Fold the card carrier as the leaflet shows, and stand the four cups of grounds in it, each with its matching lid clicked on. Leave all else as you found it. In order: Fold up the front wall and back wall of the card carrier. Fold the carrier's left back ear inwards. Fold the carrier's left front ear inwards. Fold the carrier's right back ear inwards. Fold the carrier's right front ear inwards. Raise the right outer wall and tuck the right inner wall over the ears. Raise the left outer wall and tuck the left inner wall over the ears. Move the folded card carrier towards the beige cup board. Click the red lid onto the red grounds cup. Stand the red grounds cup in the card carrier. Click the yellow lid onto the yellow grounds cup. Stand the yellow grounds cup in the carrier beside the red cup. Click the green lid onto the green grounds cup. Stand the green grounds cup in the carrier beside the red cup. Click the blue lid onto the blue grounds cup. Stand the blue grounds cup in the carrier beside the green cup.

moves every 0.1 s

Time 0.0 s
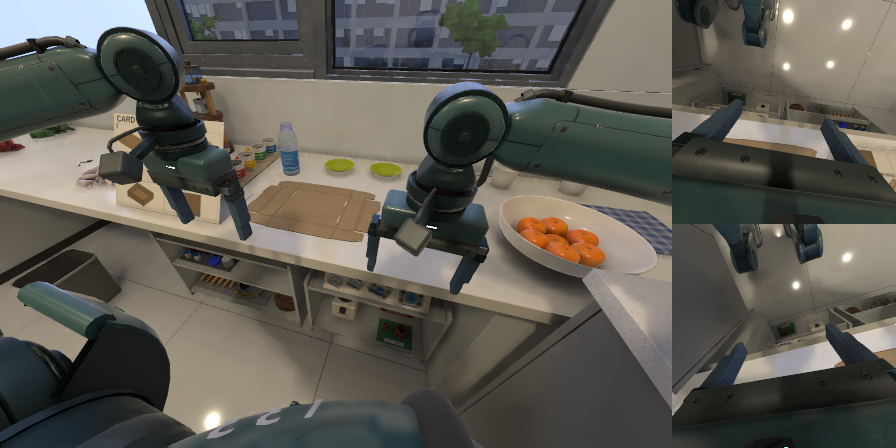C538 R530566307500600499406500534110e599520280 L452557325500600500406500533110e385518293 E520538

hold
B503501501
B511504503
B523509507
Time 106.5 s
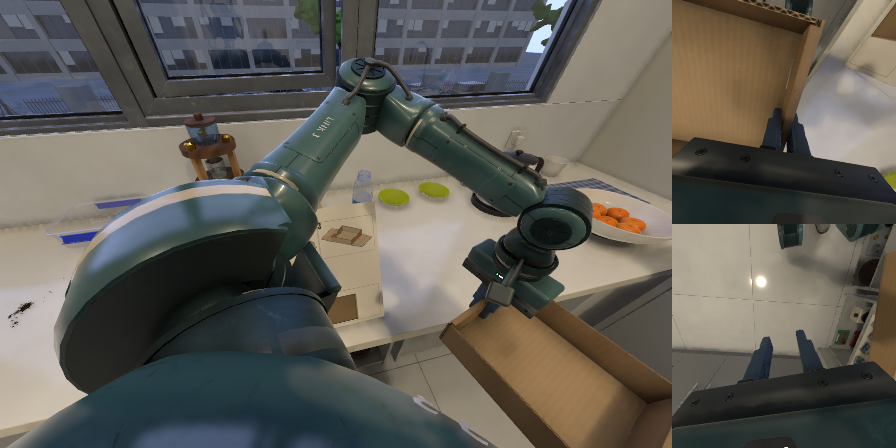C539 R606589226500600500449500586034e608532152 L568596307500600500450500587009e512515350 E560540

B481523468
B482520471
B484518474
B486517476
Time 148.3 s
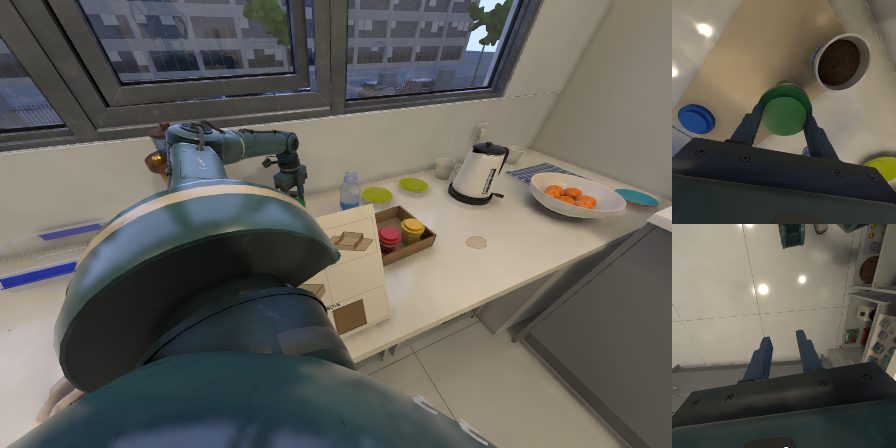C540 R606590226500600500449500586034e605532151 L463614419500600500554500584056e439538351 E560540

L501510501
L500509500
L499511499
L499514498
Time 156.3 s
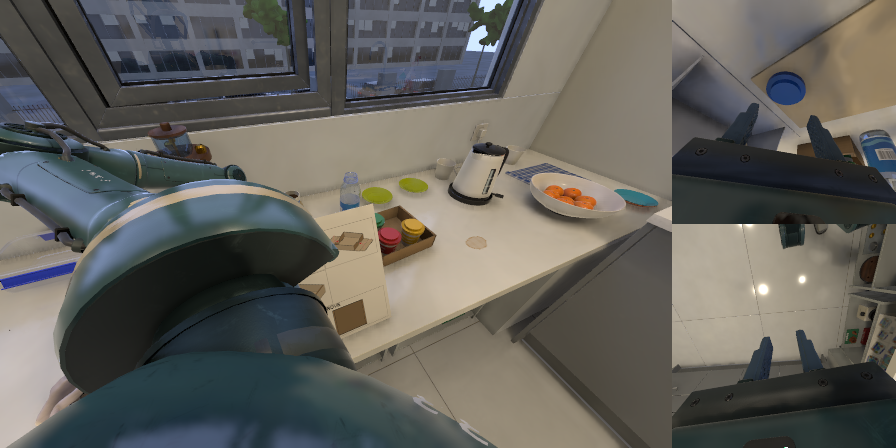C540 R606590226500600500449500586034e605533151 L456616368537591485537500593068e408528317 E560540

hold
hold
L504507498
L509515496
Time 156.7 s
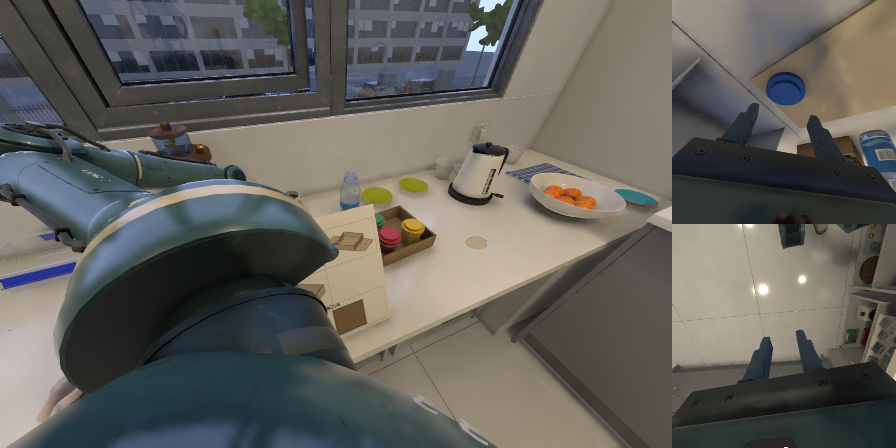C540 R606590226500600500449500586034e605533151 L456616369538591485537500593068e409528318 E560540

L513522495
L514526494
L511525495
L506521497
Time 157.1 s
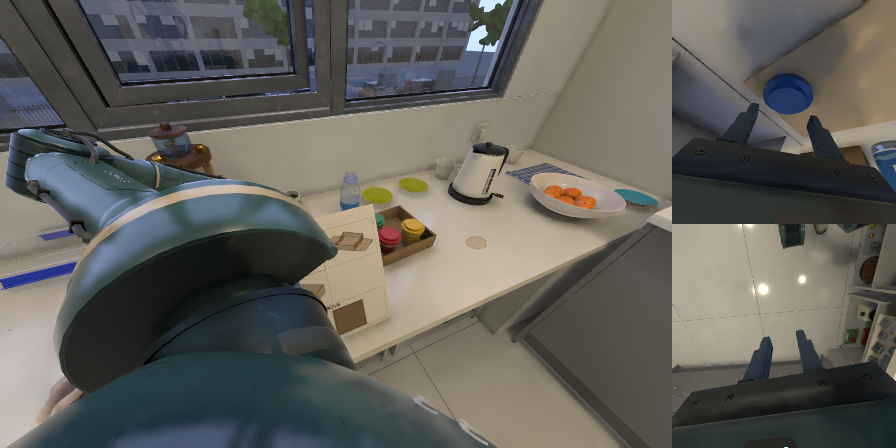C540 R606590226500600500449500586034e605533151 L461628366538591485537500593068e411532322 E560540

L503516499
L501511500
L500506501
hold
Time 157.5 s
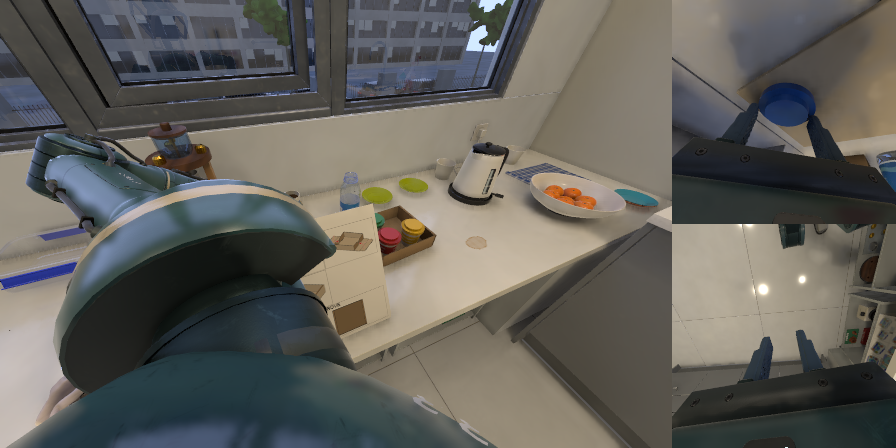C540 R606590226500600500449500586034e605533151 L462633366538591485537500593068e412534325 E560540

hold
L500500500500500500483
hold
hold
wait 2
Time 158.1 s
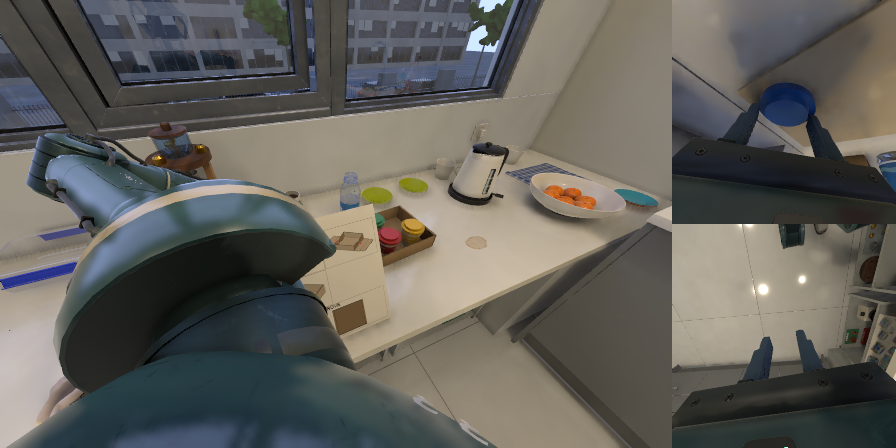C539 R606590226500600500449500586034e605533151 L462633366538591485537500593061e412534325 E560540

hold
hold
hold
L500494500500500500495
L499484500
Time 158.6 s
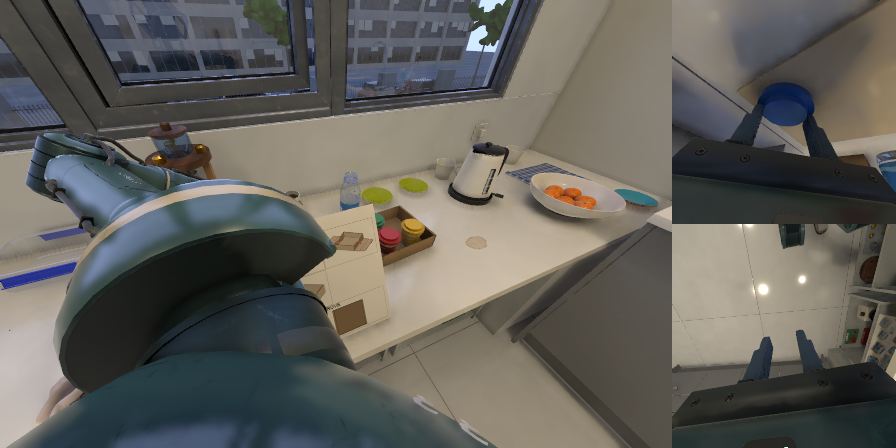C540 R606590226500600500449500586034e605533151 L462632366538591485537500593056e412533324 E560540

L499472499
L500461499
L500457504500498500500
L501458511500494500500
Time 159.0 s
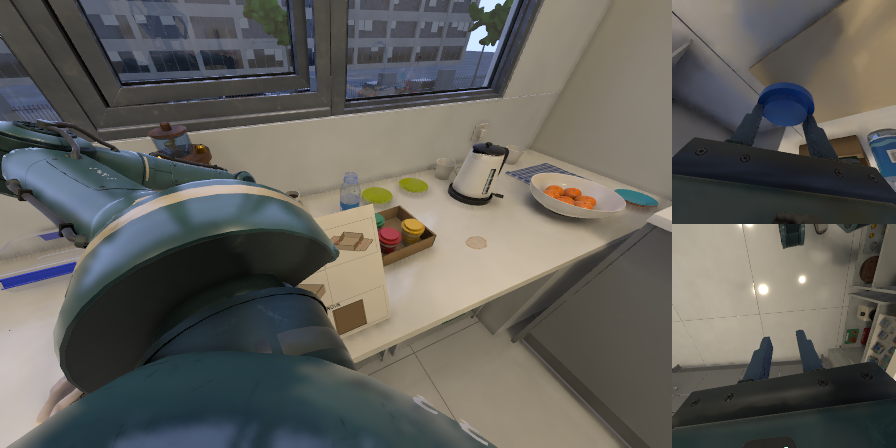C540 R606590226500600500449500586034e605533151 L462619366537592485537500593056e409527318 E560540

L502468520500489500500
L503483527499486500500
L504493532499484500500
L504499534500482500500
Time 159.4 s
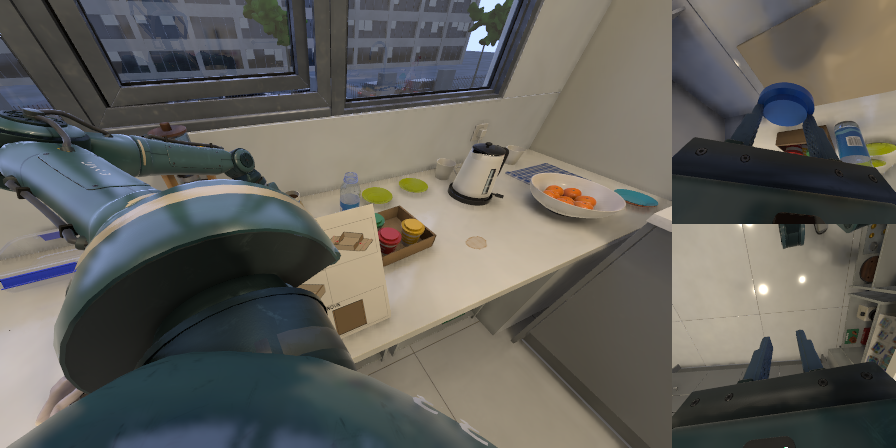C539 R606590226500600500449500586034e605533151 L463607376539592492519501598056e410525320 E560540

L503501533500482500500
L503501532500483500500
L504501532501483500500
L503502533501483500500
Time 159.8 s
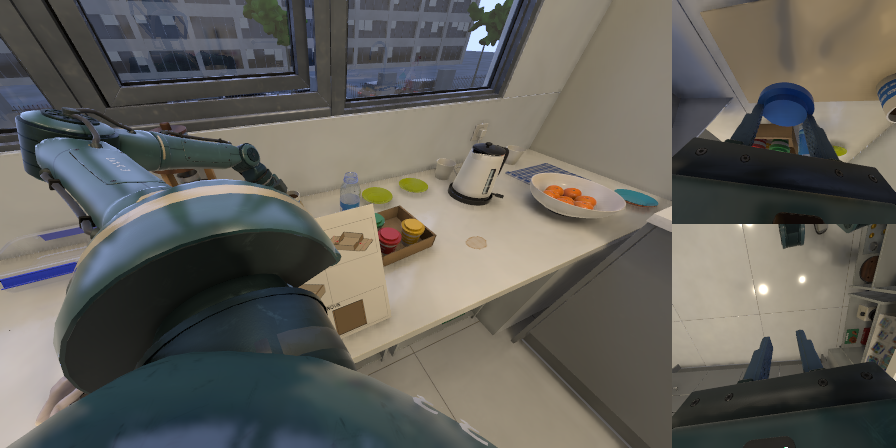C540 R606590226500600500449500586034e605533151 L464607390540592503492500600056e414527327 E560540

L502502533500483500500
L503501533500482500500
L503501532500482500500
L502501532500483500500
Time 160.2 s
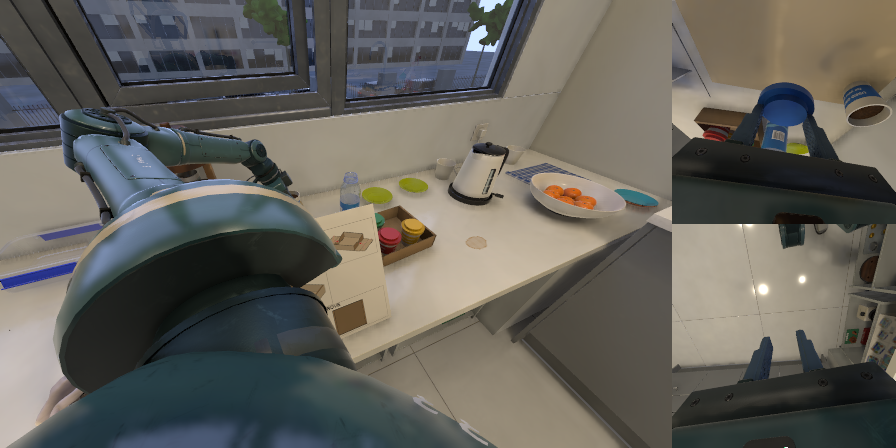C540 R606590226500600500449500586034e605533151 L466608405538591514466500594056e419528334 E560540

L502501533500483500500
L502501532500483500500
L502501532500483501500
L502502532500483501500
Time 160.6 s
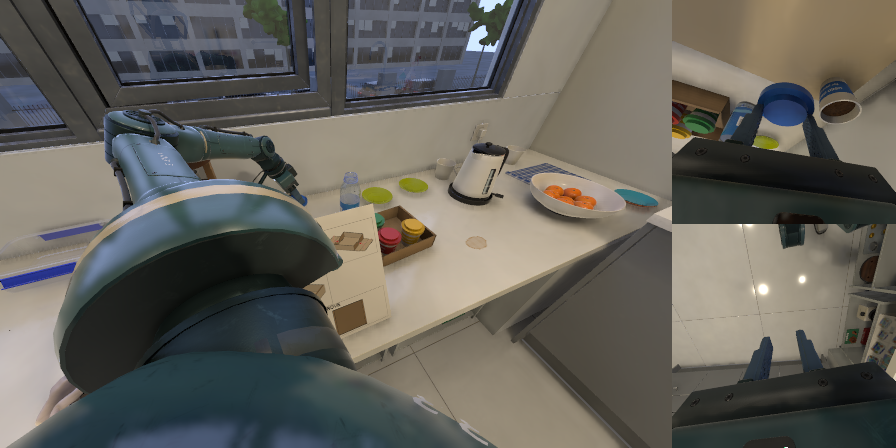C540 R606590226500600500449500586034e605533151 L467609421532592524440500580056e426530341 E560540

L502501530500484500500
L501501527501485500500
L501501519501489500500
L500500509
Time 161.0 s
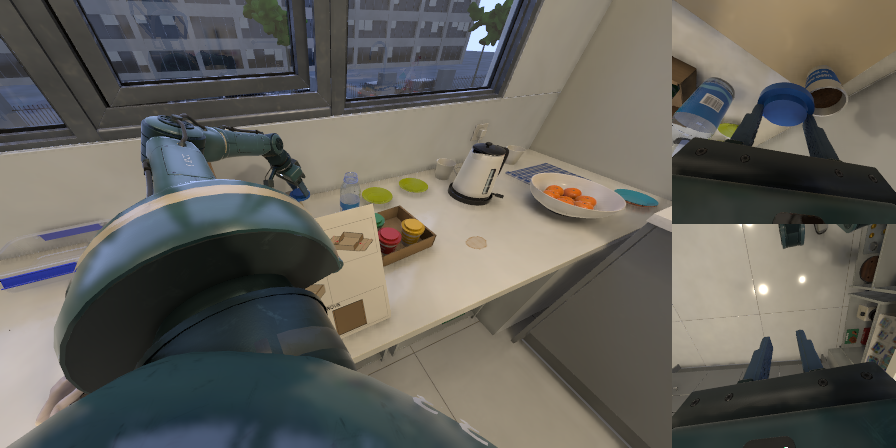C540 R606590226500600500449500586034e605533151 L467609432526591531424500565056e433534347 E560540

L500500502500499500500
hold
hold
hold
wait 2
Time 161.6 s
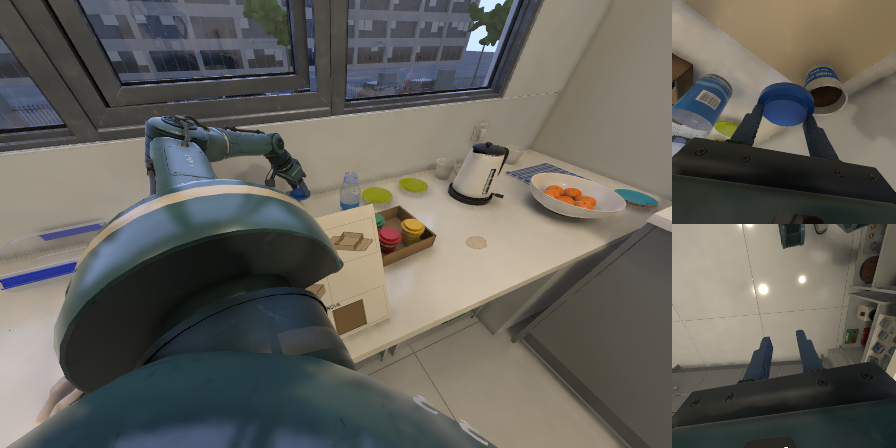C540 R606590226500600500449500586034e605533151 L467609433526591531424500564056e433534347 E560540

L492501507
L484502514
L479504518
L478505519
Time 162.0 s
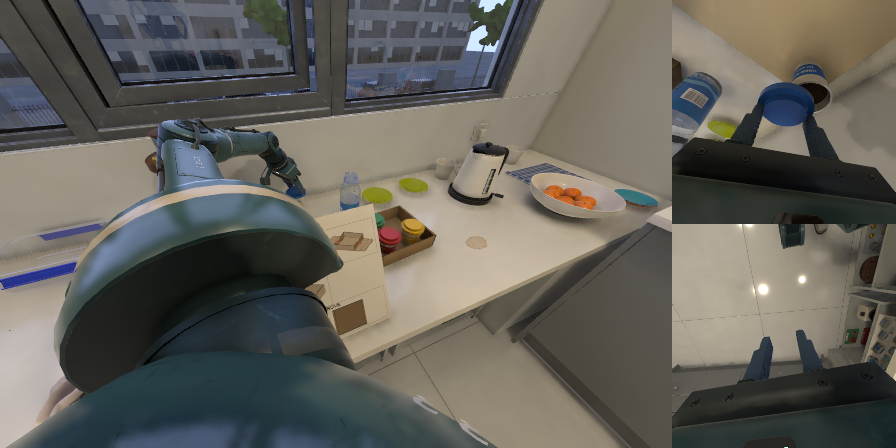C540 R606590226500600500449500586034e605533151 L461610438526591531424500565056e437537350 E560540

L484507514
L491509508
L496510503
L498510501
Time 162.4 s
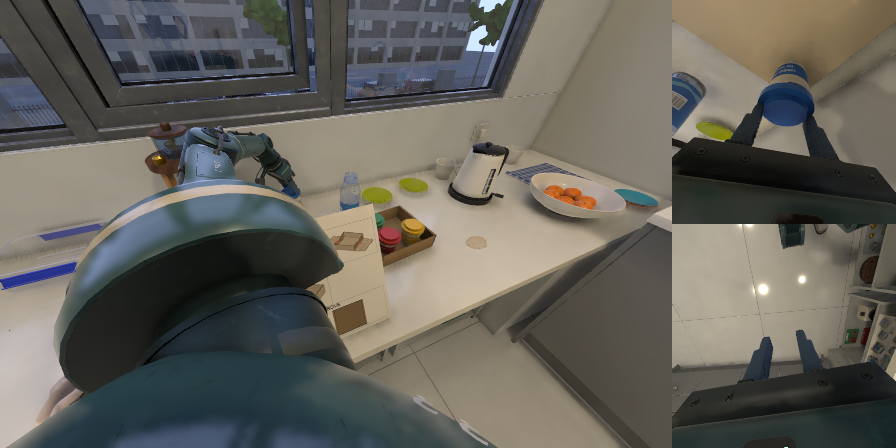C540 R606590226500600500449500586034e605533151 L456614442526591531424500565056e443540353 E560540

L500509500
L500509500
L501510500
L500510500
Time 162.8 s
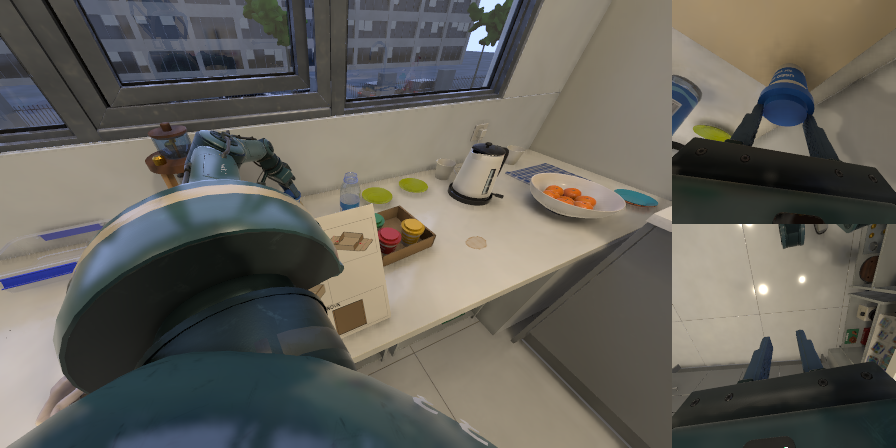C539 R606590226500600500449500586034e605533152 L456617443526591532423499564056e445542354 E560540

L501510499
hold
hold
L501501499
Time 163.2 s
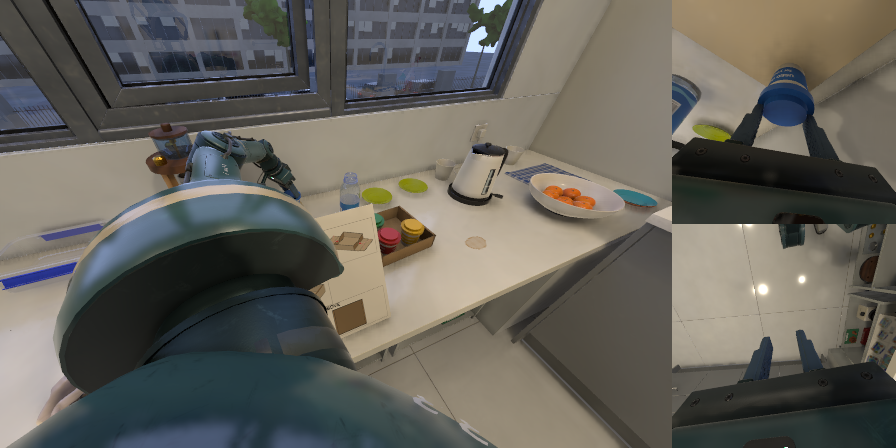C539 R606590227500600500449500586034e605533152 L456617443526591533423499564056e445542355 E560540

L500491499
L500476499
L500461499
L501454498
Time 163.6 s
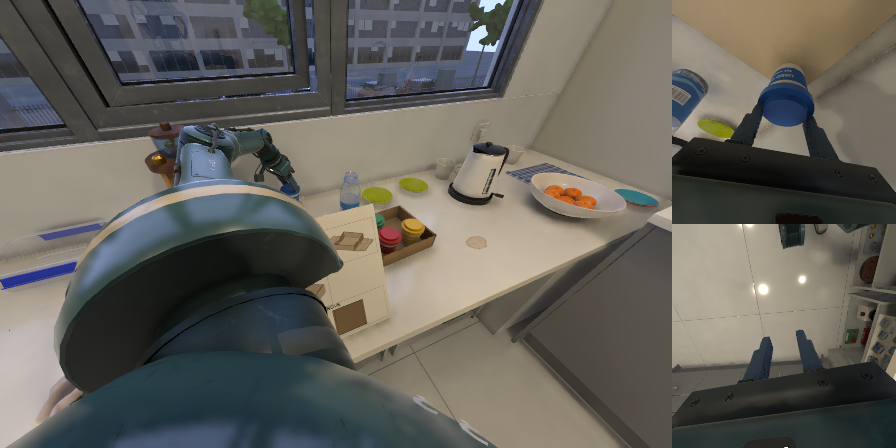C540 R606590226500600500449500586034e605533151 L456610442526592531424500564056e441538352 E560540

L503454495
L514462485500502500500
L526472475e476490484
L534486467500503500500e477491482
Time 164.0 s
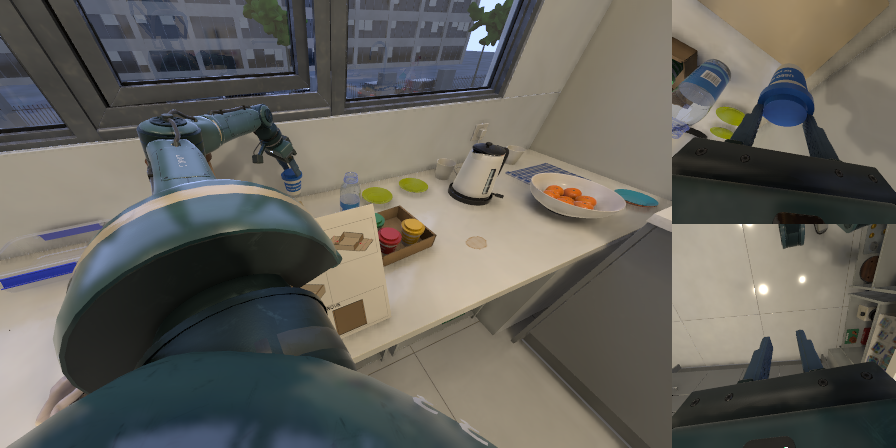C540 R606590226500600500449500586034e605533151 L463591436526592531424499566056e431533346 E560540

L537497463500503500500e481492484
L539502462499503500500
L539502462499504499500
L539502462500504499500
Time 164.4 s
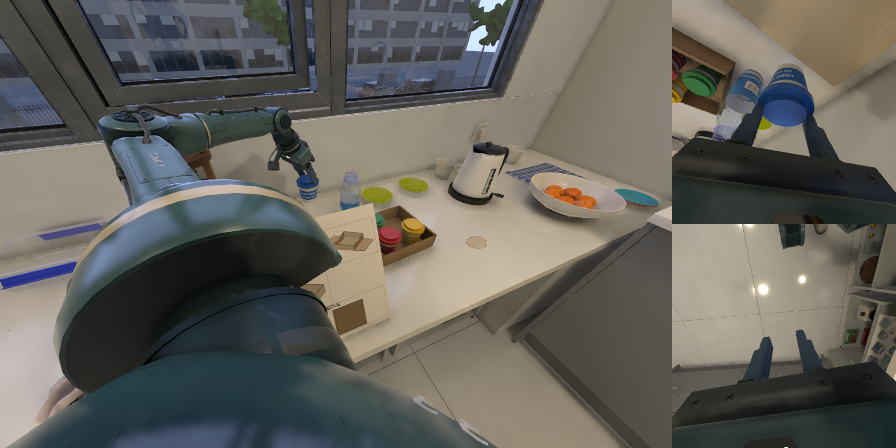C540 R606589226500600500449500586034e605532151 L478590422527592530427499568056e425530340 E560540

L539502462500503500500
L539502463499503500500
L539502463499503500500
L540502462500503500500
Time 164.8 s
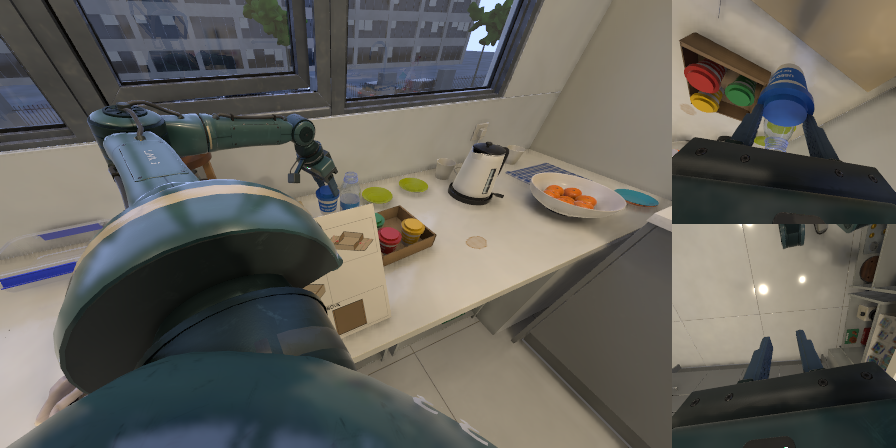C540 R606589226500600500449500586034e605532151 L498591403529591528431500572056e425528340 E560540

L540501466500504500500
L545502479500505500500
L549502495500505500500
L549502511499504500500
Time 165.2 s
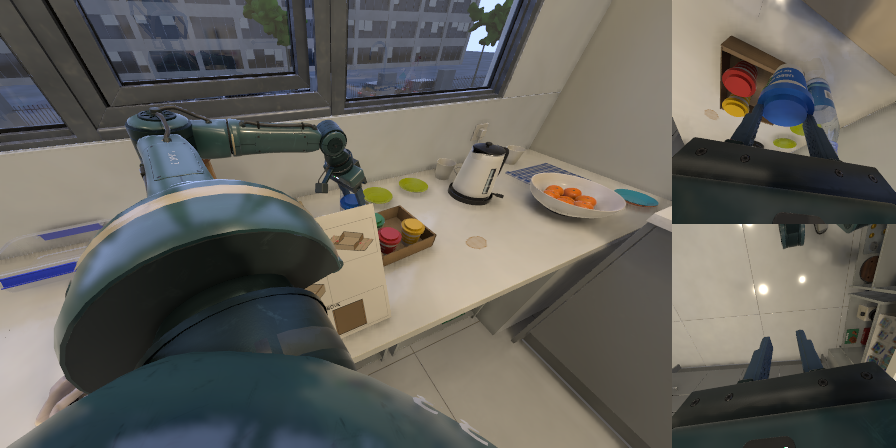C540 R606589226500600500449500586034e605532151 L518592394531591526436499577056e433532347 E560540

L548501521500505500500
L547501526501505499500
L544501526501505499500e546516519
L537500522500504500500e540509513
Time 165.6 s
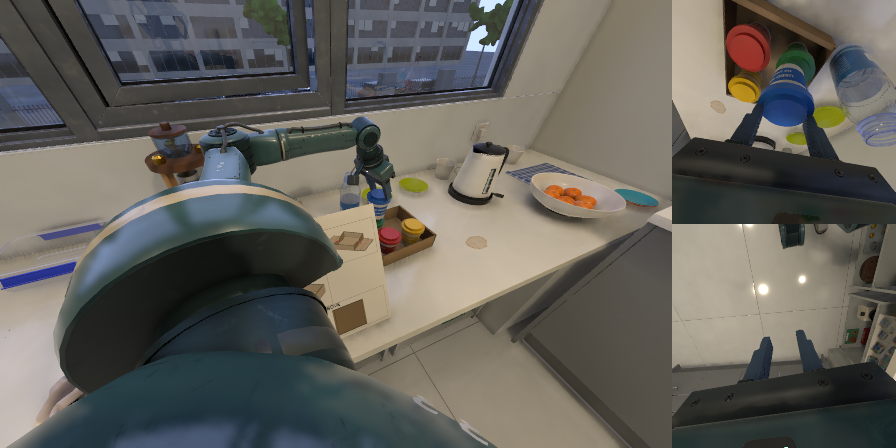C540 R606589226500600500449500586034e605532151 L536593403533591524441500581056e453541357 E560540

L527499516501503500500e531508508
L514500509e517505504
L504500503
hold
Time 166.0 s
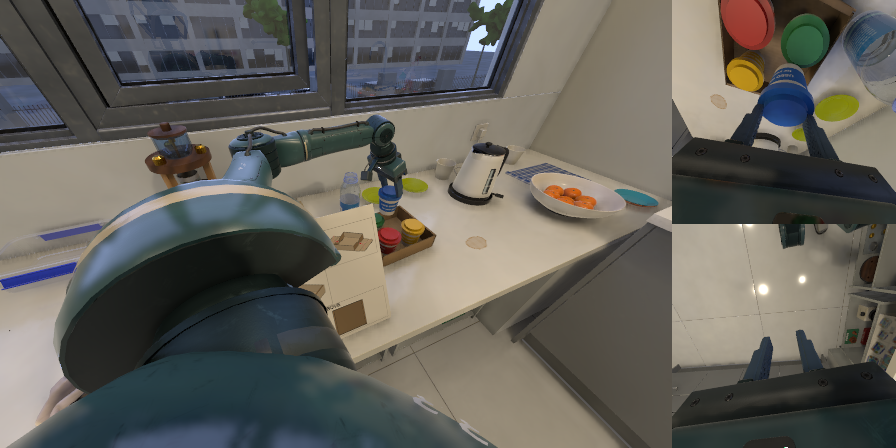C540 R606590226500600500449500586034e605533151 L546594409533591523444499583056e462544359 E560540

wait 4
L499500500
hold
hold
hold
L508500505
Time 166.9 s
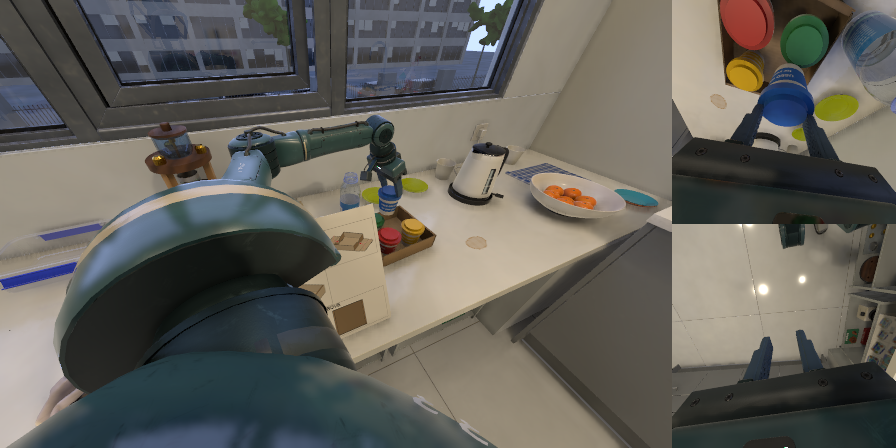C540 R606590226500600500449500586034e605533151 L546594409533591523444499583056e461544359 E560540

L516501511
L523506515
L524512516
L516523510
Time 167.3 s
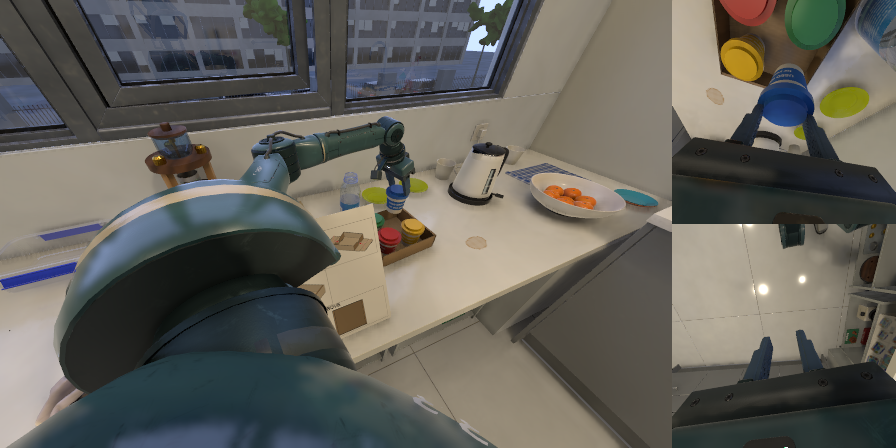C540 R606590226500600500449500586034e605533151 L554597415533592523444500583056e473547361 E560540

L505533503
L500535501
L500532501
L500526500
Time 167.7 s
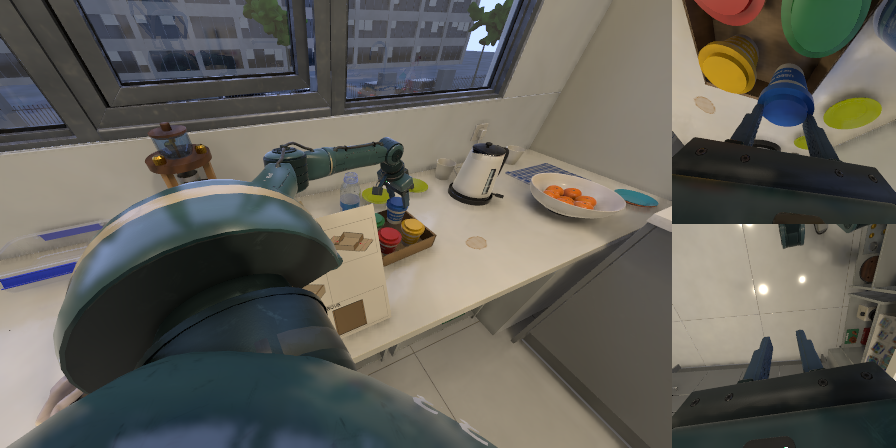C540 R606590226500600500449500586034e605533151 L556612416533591523444499583056e476552360 E560540

L500521499
L500515500
L500511500
hold
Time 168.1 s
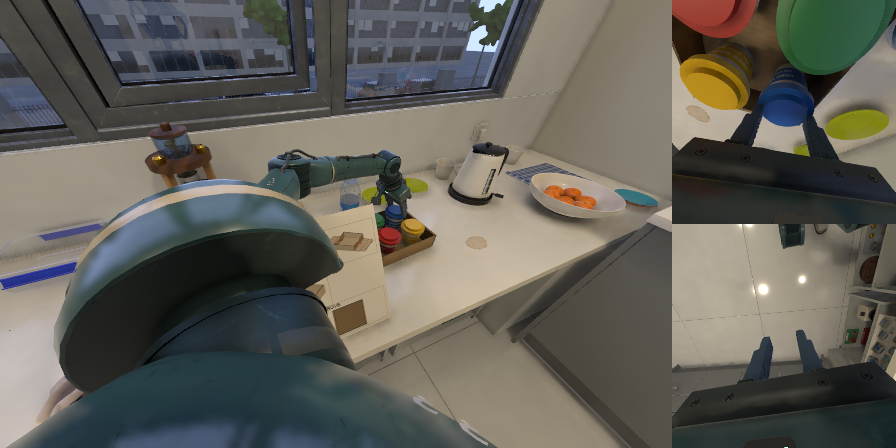C540 R606590226500600500449500586034e605533151 L555619416533591523444499583056e477555360 E560540

hold
L500500500
hold
L500501500
L500502500
L500503500
hold
hold
L500500500
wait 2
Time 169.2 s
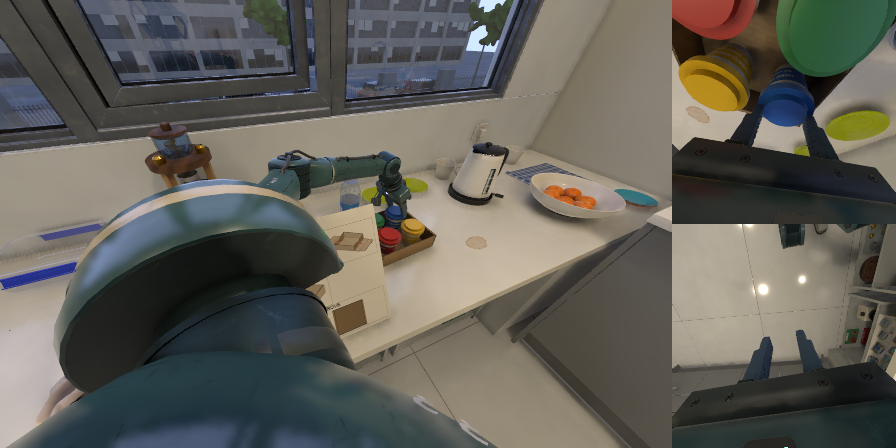C540 R606590226500600500449500586034e605533151 L555619415533591523444499583056e477555360 E560540

hold
L500501500500500500512
hold
hold
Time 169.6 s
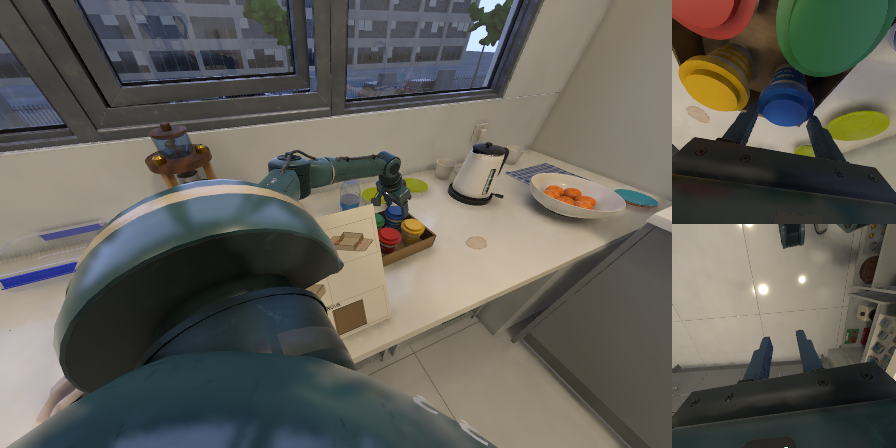C539 R606590226500600500449500586034e605533151 L555619416533591523444499583068e477555360 E560540

hold
L500497500
L500490500
L499479499499500501500
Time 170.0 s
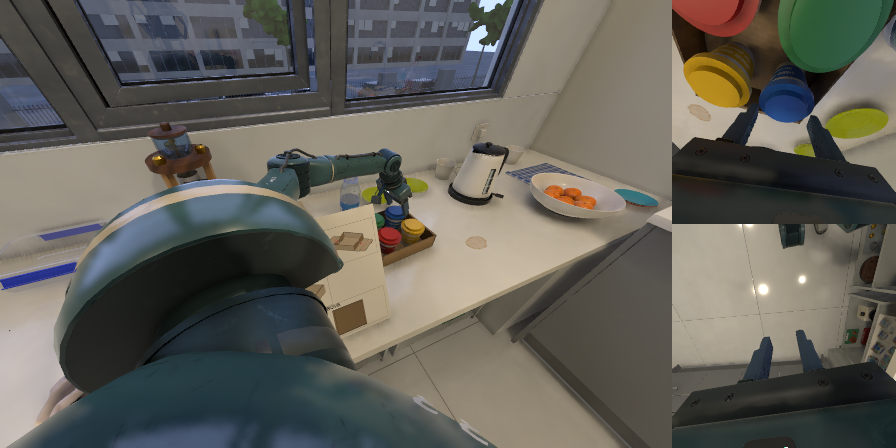C540 R606590226500600500449500586034e605533151 L555618415533591523444499583068e477554360 E560540

L495469495498500503500
L491464490496501505500
L485464483494501509500
L481466479492502513500
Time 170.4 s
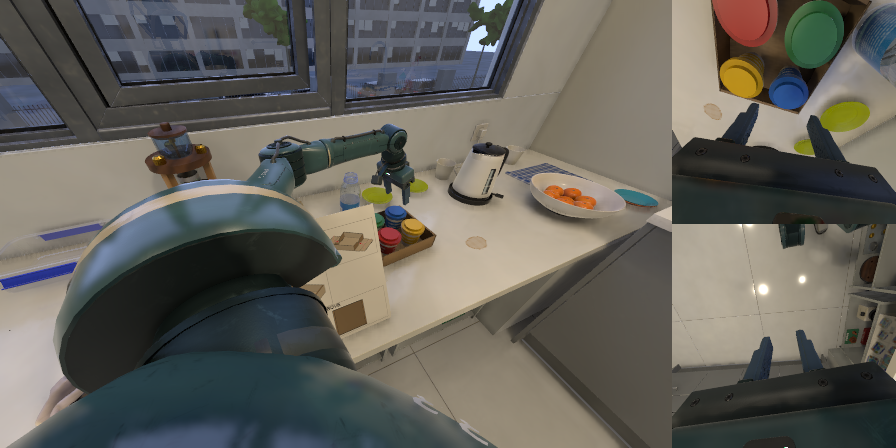C540 R606590226500600500449500586034e605533151 L551601410523596516445499584068e474549361 E560540

L480468478492502514500
L482471480492502512500
L485477484493501510500
L490485489495501507500
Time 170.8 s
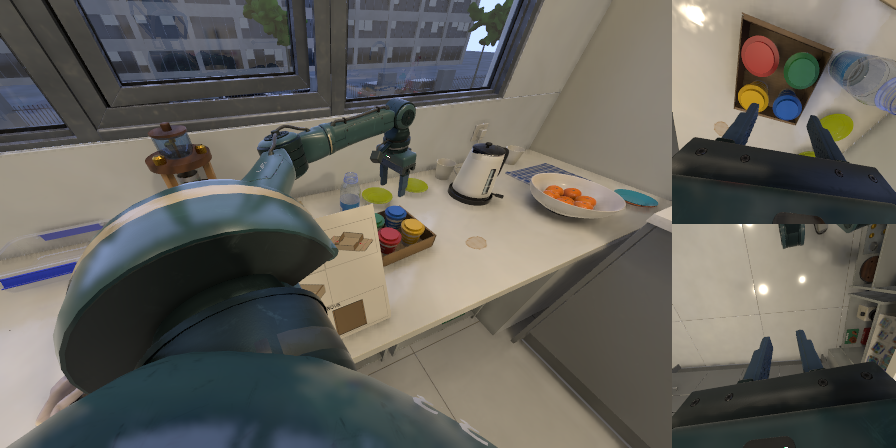C539 R606590226500600500449500586034e605533151 L544589402507600505447500585068e475544361 E560540

L496493495
hold
hold
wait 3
L501501500
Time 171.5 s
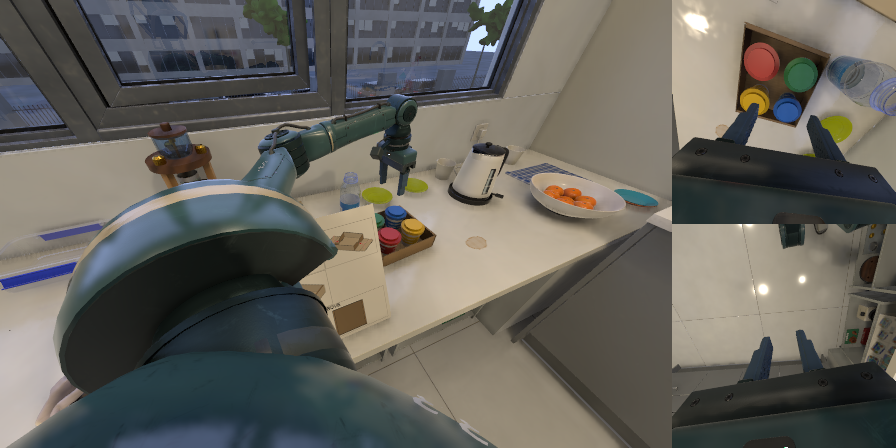C540 R606590226500600500449500586034e605533151 L543588401506600504447500585068e476543361 E560540

hold
hold
hold
hold
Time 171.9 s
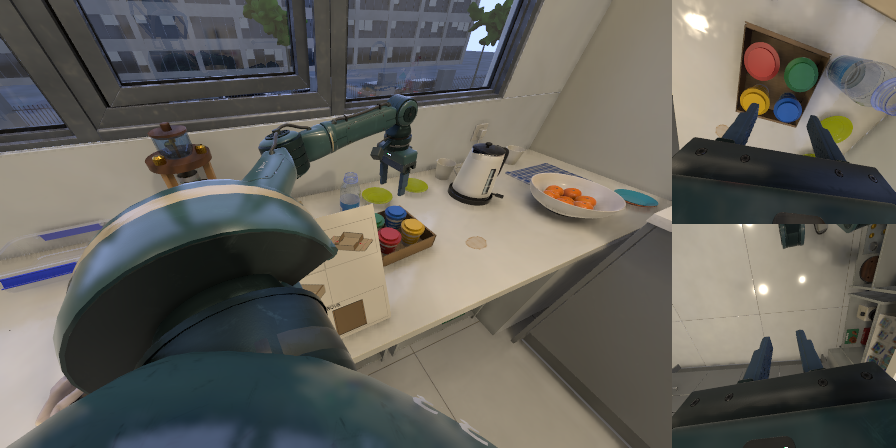C540 R606590226500600500449500586034e605533151 L543588401506600504447500585068e476543361 E560540

hold
hold
hold
hold
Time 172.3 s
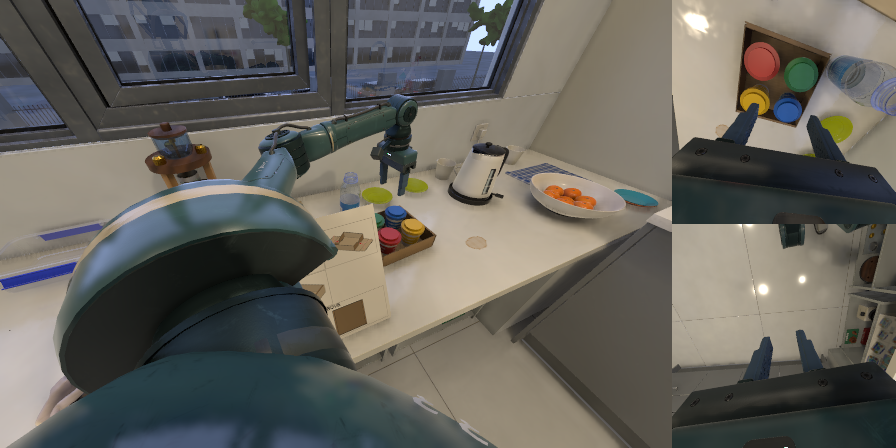C540 R606590226500600500449500586034e605533151 L543588401506600504447500585068e476543361 E560540

done
